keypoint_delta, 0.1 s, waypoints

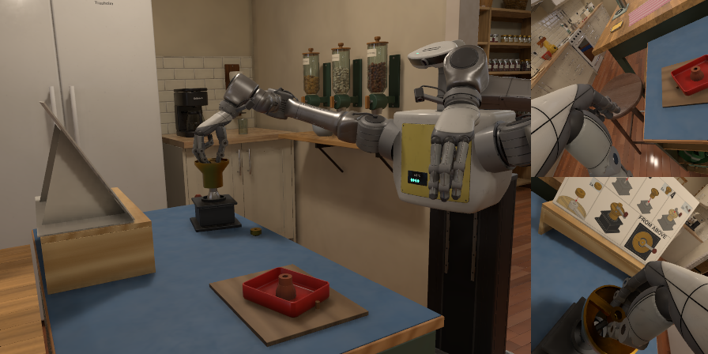R -166 196 1337, 0 100 1, -94 0 -34, 16, tips 16 34 134, 26 67 135, 7 66 135, -11 47 60. L 319 179 811, 0 100 0, 49 0 87, 104, tips 9 10 133, 25 -112 135, 6 -113 135, -11 -113 131. Base. Camera 390, -1 18 98, 100 4 0

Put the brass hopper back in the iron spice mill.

R501497500486500495513499505t500526491i497486495m498489495r500500500 L501500500500500499500500499 B500500500
